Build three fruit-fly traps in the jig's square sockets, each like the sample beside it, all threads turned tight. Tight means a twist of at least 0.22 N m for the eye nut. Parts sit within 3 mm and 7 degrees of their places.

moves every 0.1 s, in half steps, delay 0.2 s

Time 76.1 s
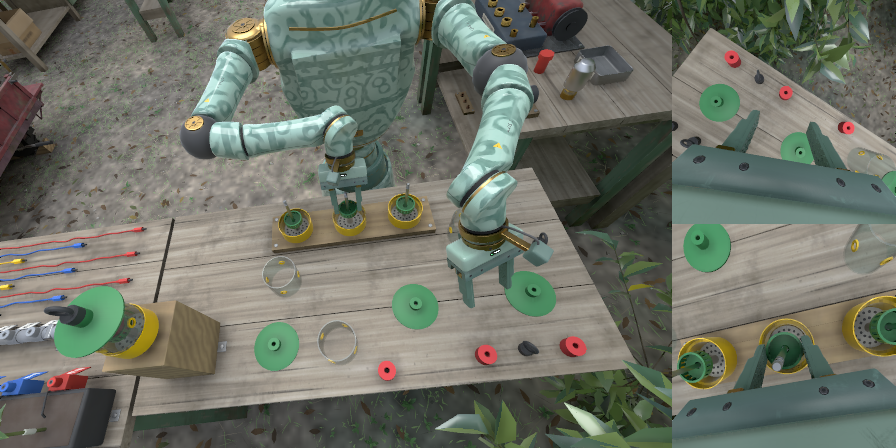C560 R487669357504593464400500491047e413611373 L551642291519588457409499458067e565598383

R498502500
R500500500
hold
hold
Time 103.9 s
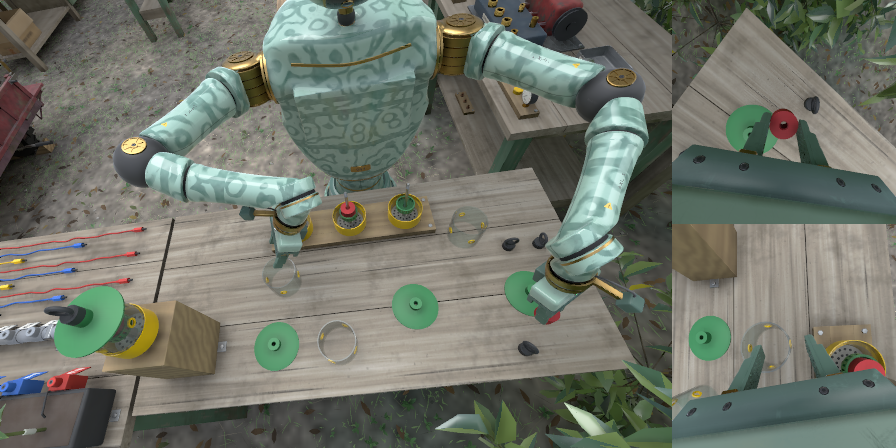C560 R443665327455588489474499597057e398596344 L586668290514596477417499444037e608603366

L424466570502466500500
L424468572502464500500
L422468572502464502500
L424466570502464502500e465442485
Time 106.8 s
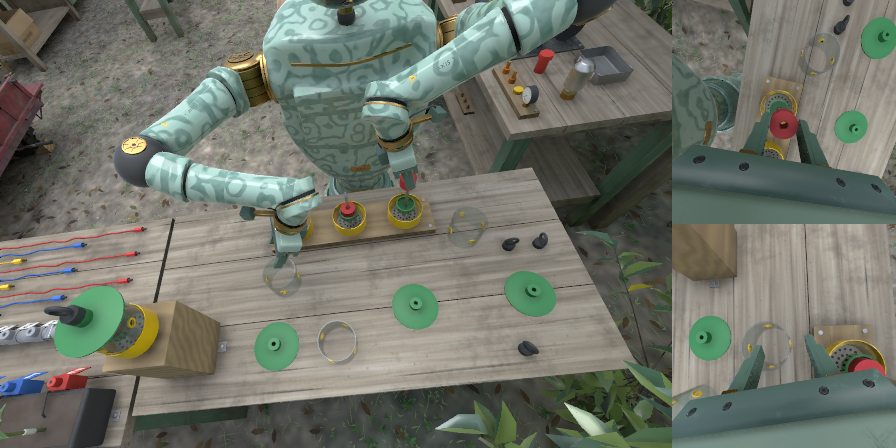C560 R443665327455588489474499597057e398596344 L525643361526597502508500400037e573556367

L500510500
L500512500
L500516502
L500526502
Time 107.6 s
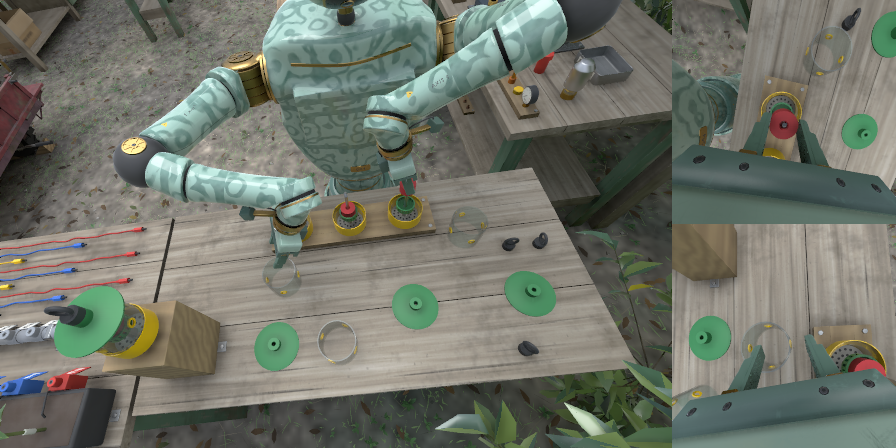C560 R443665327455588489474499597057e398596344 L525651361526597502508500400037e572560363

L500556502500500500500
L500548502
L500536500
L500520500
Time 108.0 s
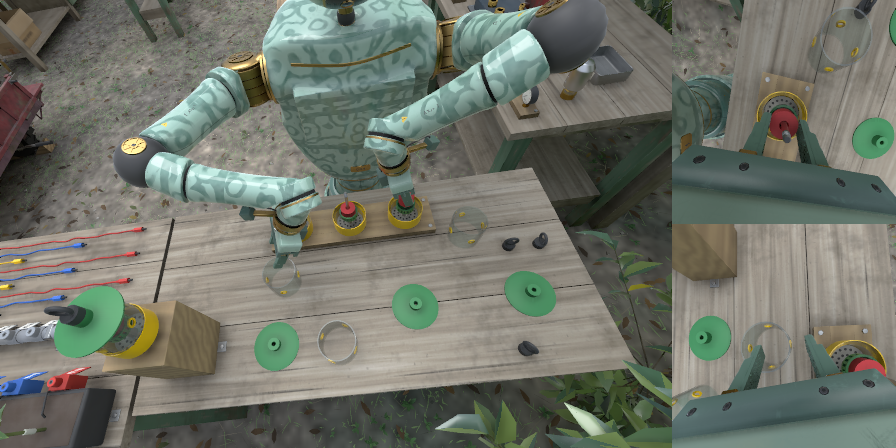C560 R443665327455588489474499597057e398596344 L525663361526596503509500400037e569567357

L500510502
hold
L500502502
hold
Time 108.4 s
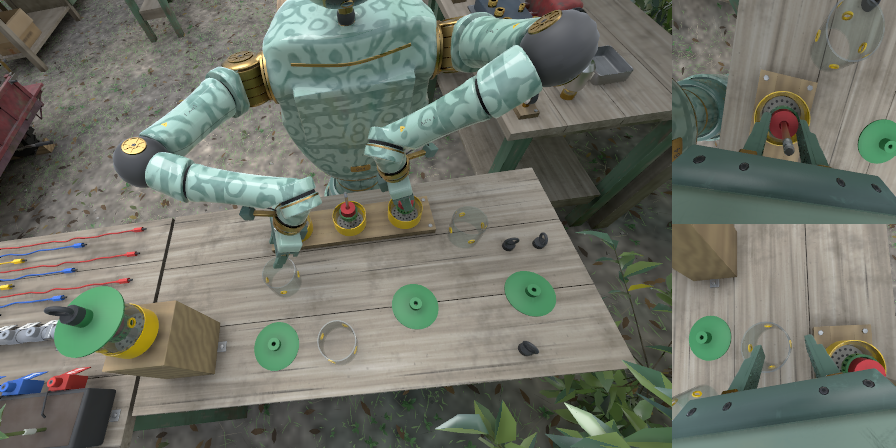C560 R443665327455588489474499597057e398596344 L525667361526597502509500400037e567571355

hold
L500502502500500500520
hold
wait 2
R490498501 L500486500
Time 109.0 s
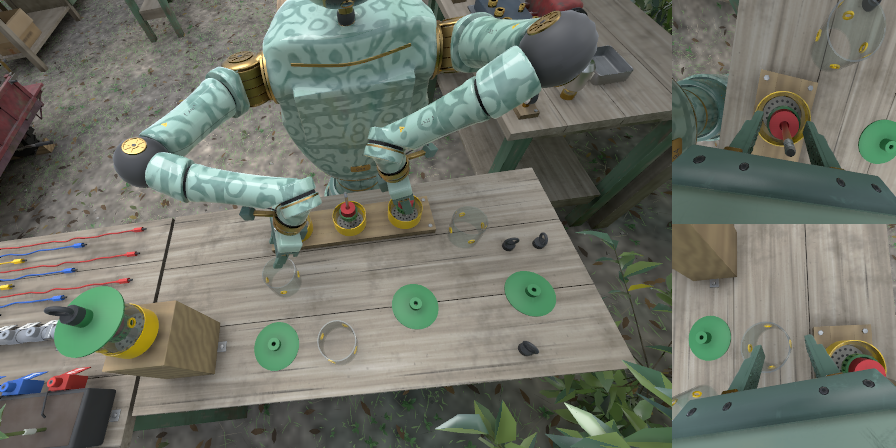C560 R443665327455588489474499597057e398596344 L525668361526596502509500400057e567571355

R470498499 L500466500
R454498498 L500444502
R450498498 L500426502
R448500496 L498422496500510498500
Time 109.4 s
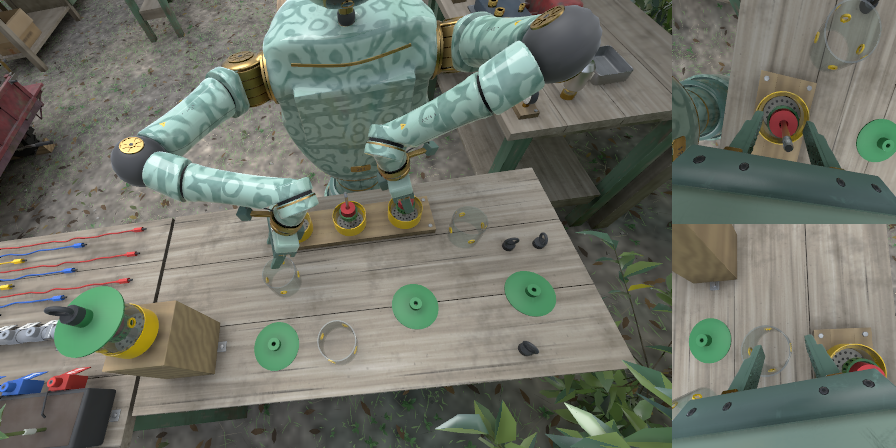C560 R440665326455588489474499597057e396596345 L525664361526597502508500400057e568569356

R442500497 L495428488500524496500
R444498497498500500500 L488440475500534496500
R460498499 L480454458500538496500
R480500498 L475474446501538494500
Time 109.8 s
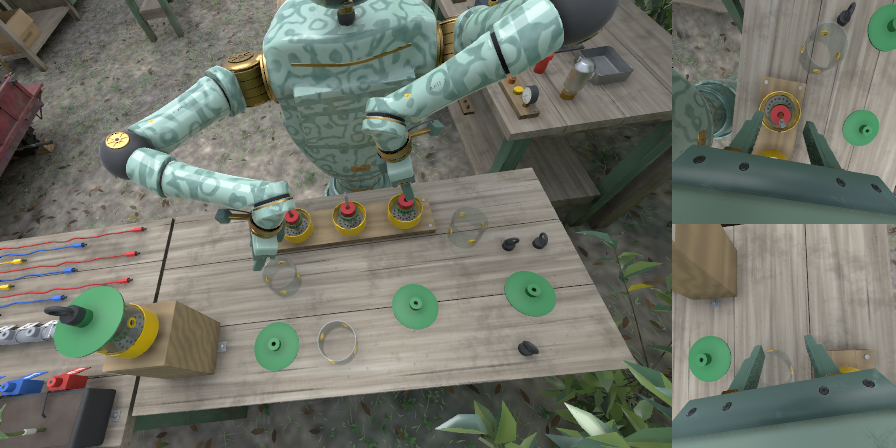C560 R428665325455589489474499597057e386598352 L524649360527596500500500400057e571559363

R492500499 L471492439499538494500
L469504437498538496540
L467512437498538498540
L467516437496538498530
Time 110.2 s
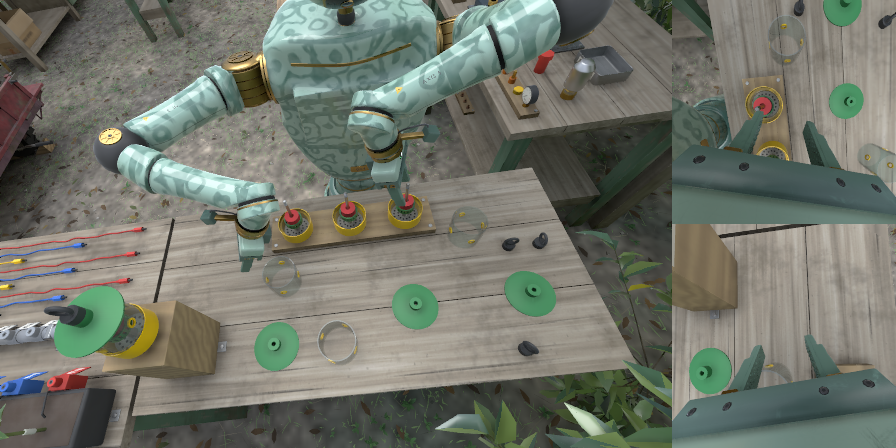C560 R423665325455589488474500597057e381599356 L519643350529595492473501404057e568560361

L467518437496538496500
L467520437496538496500
L467520439496538498500
L467520439494538497500
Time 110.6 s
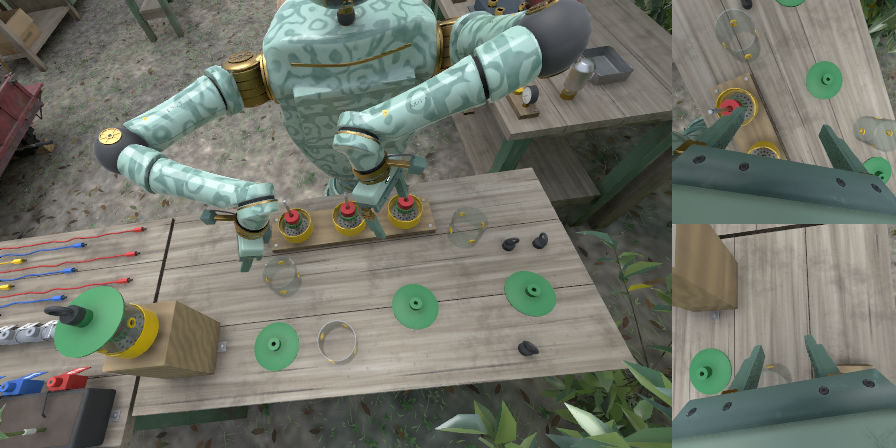C560 R423665325455588488474500597057e381599356 L512645336528594484447501415104e563568355

L467520437494538497500
L465518437494538497500
L467518439494538499500
L465520439494538499500
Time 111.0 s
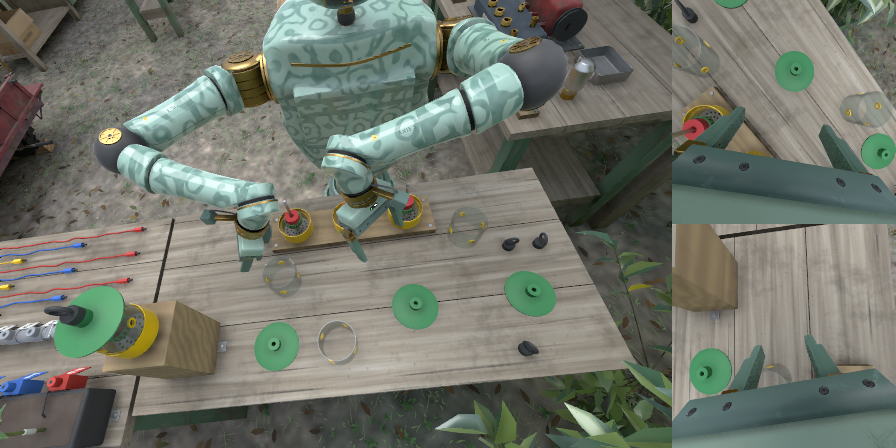C560 R423665325455588488474500597057e381599356 L505650323525593474426501433104e559578350

L465520439494538499500
L465518439494540499500
L465518439494538499500
L463518439494538499500
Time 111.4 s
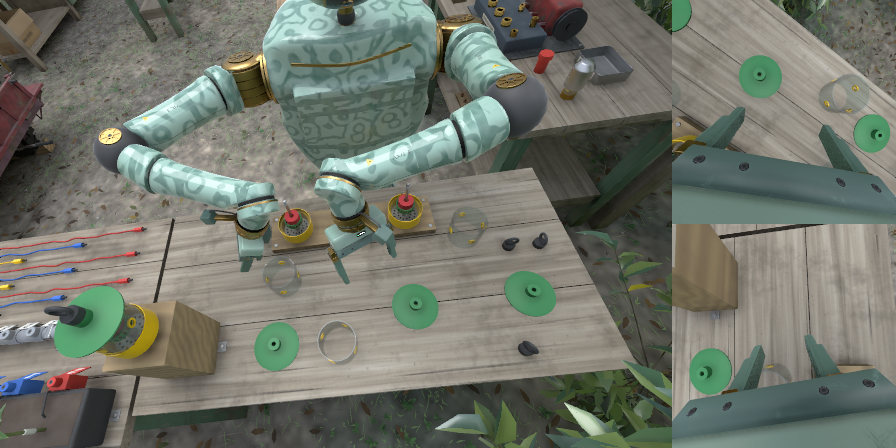C560 R423665325455588488474500597057e381599356 L498654309518592466410500456104e556589347

L463518439494538499500
L463520439494540501500
L465518441494538501500
L465518441494538501500
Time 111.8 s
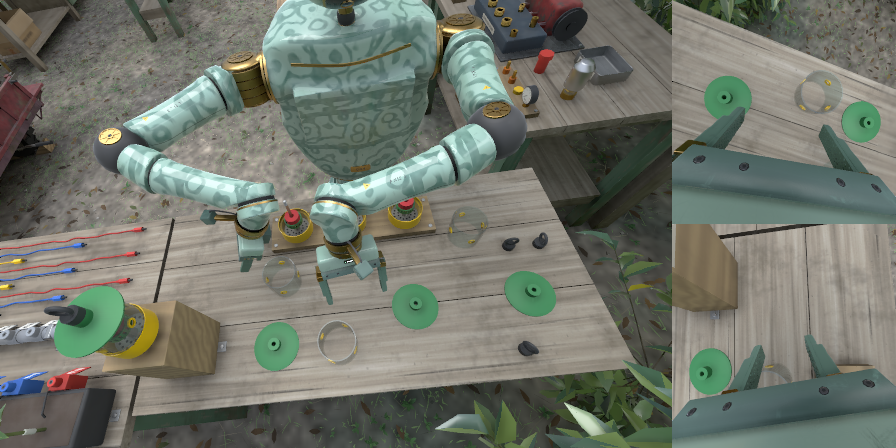C560 R423665325455588488474500597057e381599356 L490658294507591459401501486104e552601345

L463518441494538501500
L466516447494534503500
L473512460494528503500
L482508472494518501500
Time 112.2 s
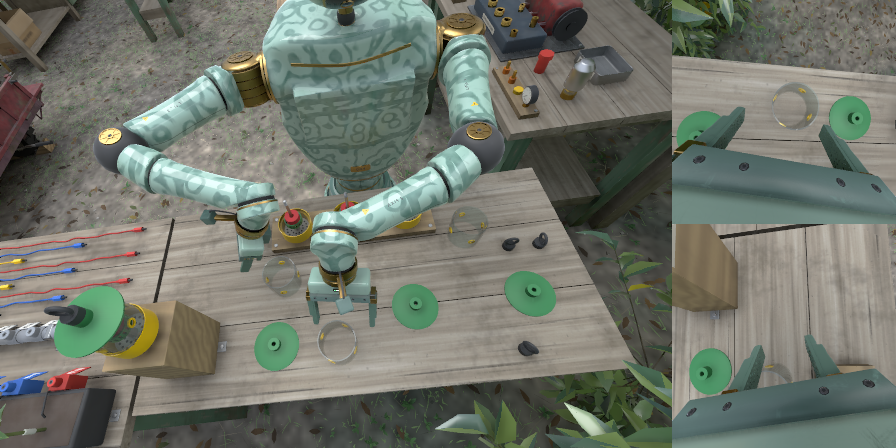C560 R423665325455588488474500597057e381599356 L483661283496590456400500510104e547608345

L487504483496512502500
L493502491
L496504498
hold
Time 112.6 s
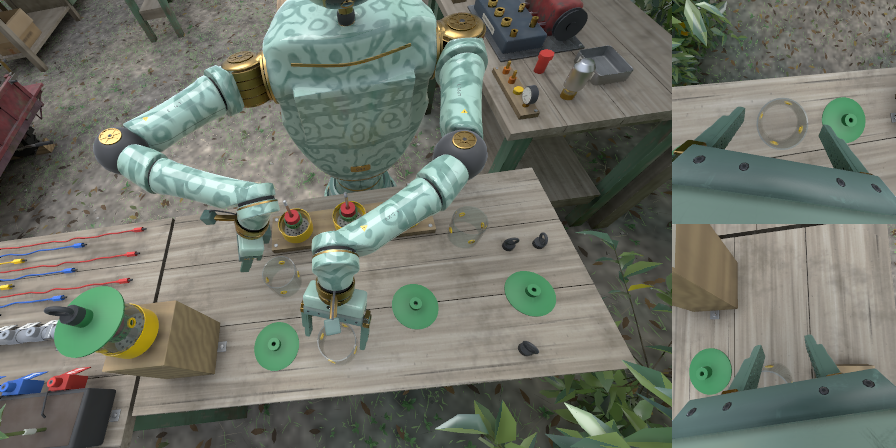C560 R423665325455588488474500597057e381599356 L479663276488589455403500525104e542611346

hold
hold
L500518500
L500536500
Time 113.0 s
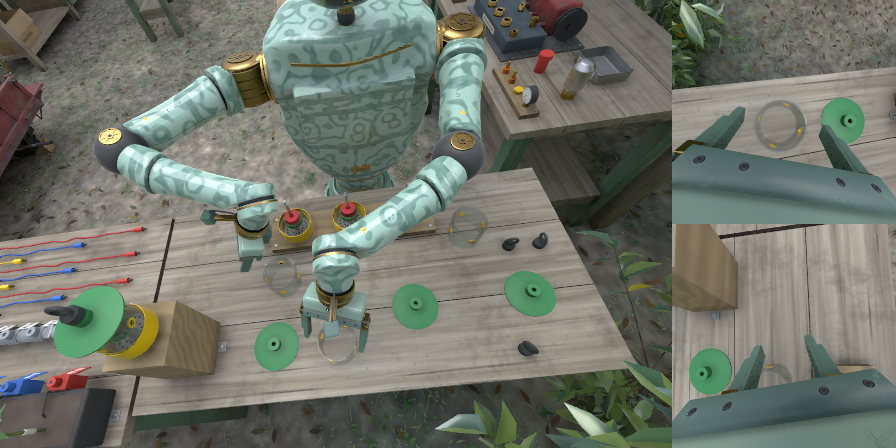C560 R423665325455588488474500597057e381599356 L479664276487588455403499525104e542612346

L500544500
L500540500
L500530502
L500520502
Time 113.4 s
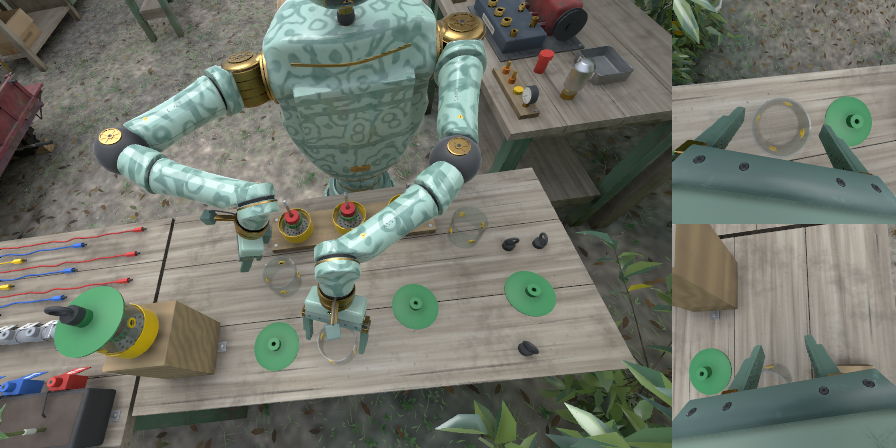C560 R423665325455588488474500597057e381599356 L479672276487588455403499525104e540617347

L500510500
L500504500
hold
hold
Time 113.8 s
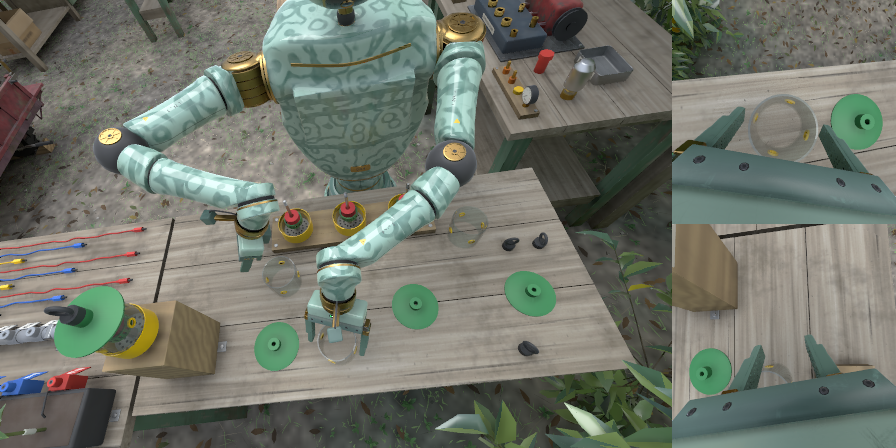C560 R423665325455588488474500597057e381599356 L479675276487588455403499525104e540618347

L502500502500502500476
hold
L500498502500500500500
hold
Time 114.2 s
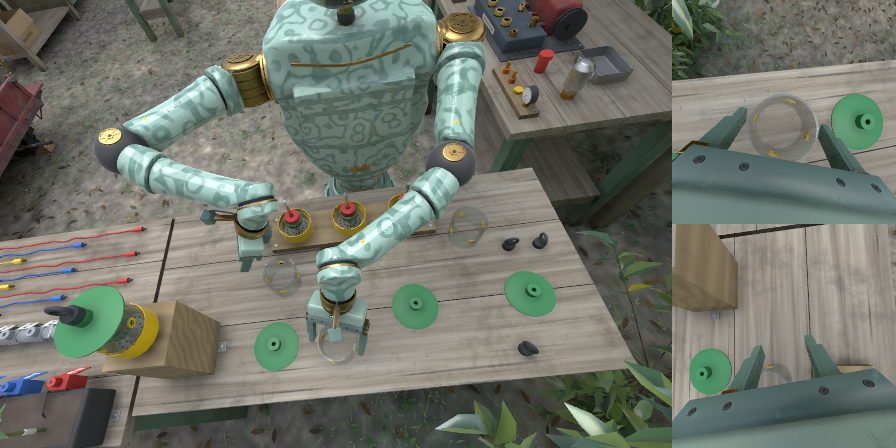C560 R423665325455588488474500597057e381599356 L479676276487588455403499526083e540618347

L500488502
L502468502e506476495
L503450510
L506442527
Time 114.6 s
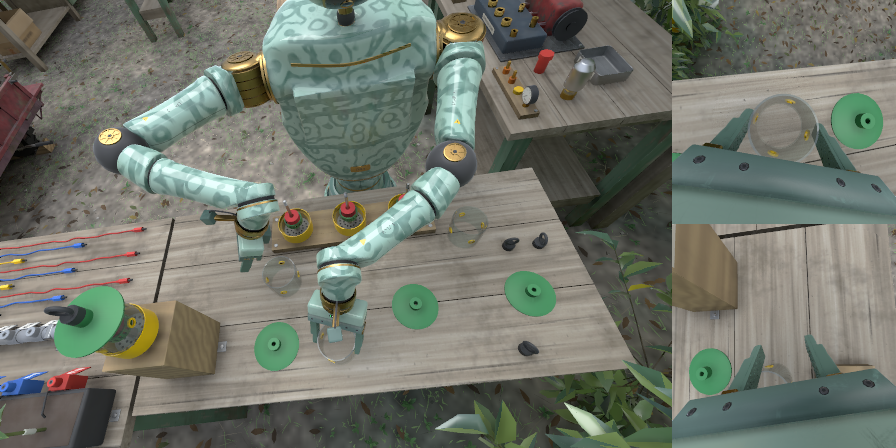C560 R423665325455588488474500597057e381599356 L479675276487588455403499526083e540618347

L506442543
L509450553
L511458557
L513462561
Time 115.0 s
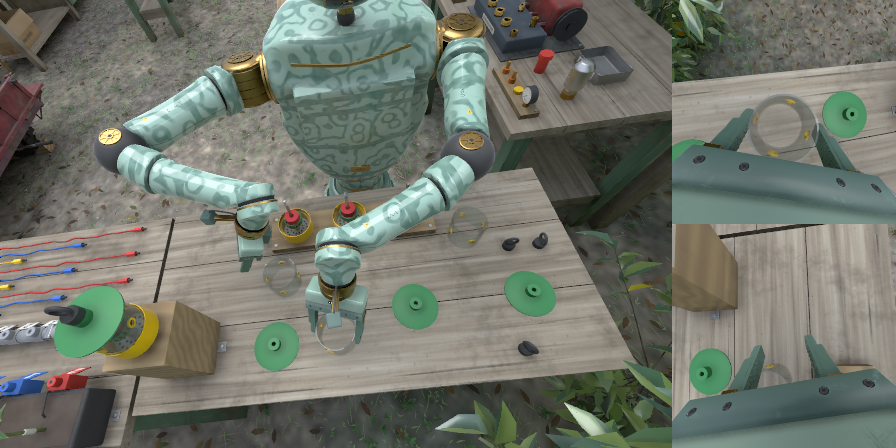C560 R423665325455588488474500597057e381599356 L480664281487588455403499526083e547611345

L511462561
L511462559
L510470549
L507480535e516472503
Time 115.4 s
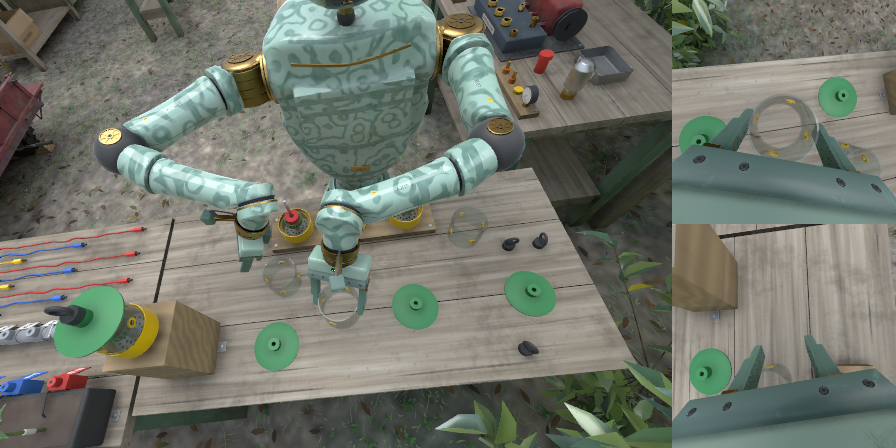C560 R423665325455588488474500597057e381599356 L482656293487588454403499526083e556604345

L502488520
hold
hold
hold
